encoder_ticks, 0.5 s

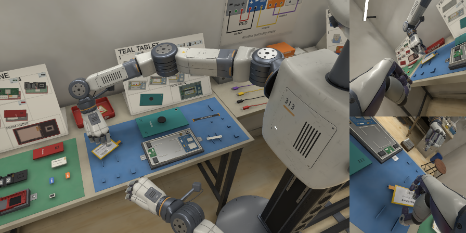R joints 80 46 -91 44 119 -87 -106, 603 -415 46, 3 -14 -99, -18 97 -14, 29, tips 16 17 107, 16 77 108, 6 44 74, -10 40 66, -21 39 59. L joints 45 19 -70 94 -157 18 -154, 549 -147 53, 35 -54 -76, -41 65 -65, 0, tips 21 -44 80, 17 -48 125, 6 -43 74, -10 -41 66, -22 -39 60. Torso joints 656. Base. Camera 587 273 772, -28 -67 -69, -92 39 0
2962,2572,1011,2551,3405,1063,845,29,16,17,107,16,77,108,6,44,74,-10,40,66,-21,39,59,2558,2268,1250,3118,260,2257,292,0,21,-44,80,17,-48,125,6,-43,74,-10,-41,66,-22,-39,60,656,0,0,2048

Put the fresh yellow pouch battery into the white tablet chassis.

2964,2521,1011,2528,3363,986,696,29,16,17,107,16,77,107,6,44,75,-10,40,66,-21,39,60,2559,2268,1250,3118,261,2256,292,0,21,-44,80,17,-48,125,6,-43,74,-10,-40,66,-22,-39,60,656,0,0,2048
